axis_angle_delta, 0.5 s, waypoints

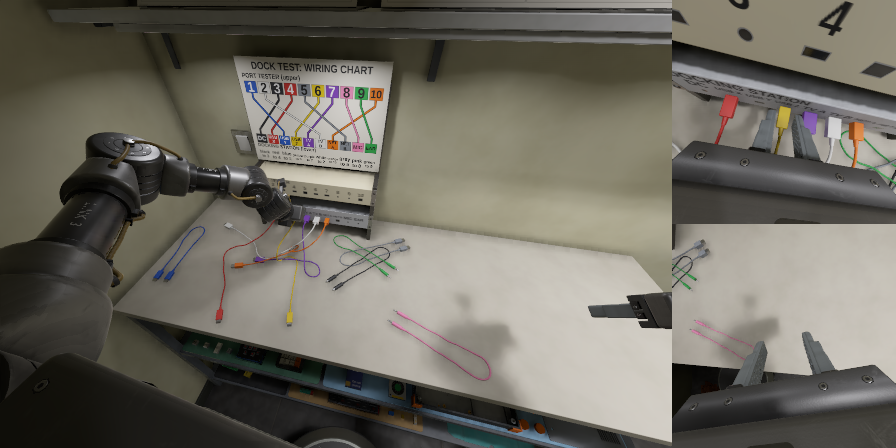R 474 -400 244, 41 14 -90, 34 -94 1, 50. L 696 343 93, 64 6 -76, 9 -100 0, 24. Base. Camera 130 24 654, 70 21 -69, 29 -96 0

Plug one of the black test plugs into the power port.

right position: 0.0 0.0 0.0
left position: -7.9 -0.7 6.0; rotation: -0.71 0.45 0.55 0.1
base: 0.0 0.0 0.0
